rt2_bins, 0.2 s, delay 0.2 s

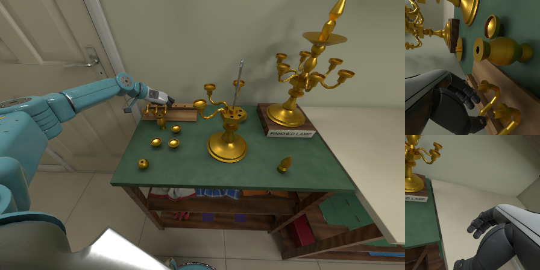R 455 -332 294, 5 12 -99, 91 -41 0, 52, tips 15 13 124, 24 80 125, 6 80 125. L 656 468 60, 59 24 -77, -38 92 0, 23, tips 15 -28 124, 24 -66 125, 6 -66 125. Base. Camera 172 34 488, 63 30 -72, 43 -90 0

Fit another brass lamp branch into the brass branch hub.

0 128 128 128 128 128 128 116 128 128 128 128 128 128 128 128 128 129 129 127 128 128 128 214 128 130 128 128 128 128 128 129 128 128 128 128
